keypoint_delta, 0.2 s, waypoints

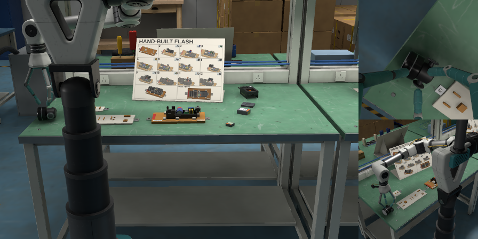R -554 517 1599, 0 100 0, 99 0 13, 37, tips 0 -25 199, 22 13 200, -22 12 199. Base. Camera 1398, -1 35 94, 100 2 0

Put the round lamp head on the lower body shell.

R500504500477500498525500504t500485500i512507500m488507500 B500500500
